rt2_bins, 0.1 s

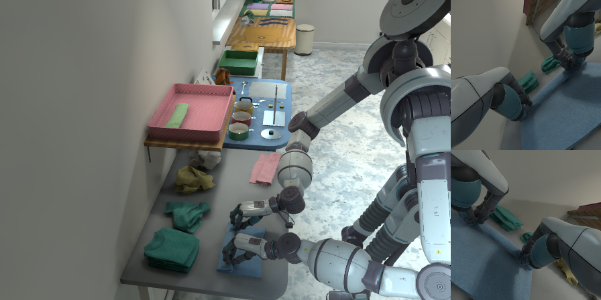R 591 184 781, 51 -2 -86, 85 16 51, 0, tips 20 48 154, 30 60 154, 6 61 154. L 590 346 777, 52 1 -86, -84 19 -51, 0, tips 21 -45 154, 30 -62 155, 6 -62 154. Base. Camera 456 1285 1892, 13 -82 -56, -99 -15 -1

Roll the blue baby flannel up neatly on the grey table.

0 128 128 128 128 136 128 255 128 128 128 128 128 128 128 128 128 128 128 128 128 135 127 255 128 128 128 128 128 128 128 128 128 128 128 128
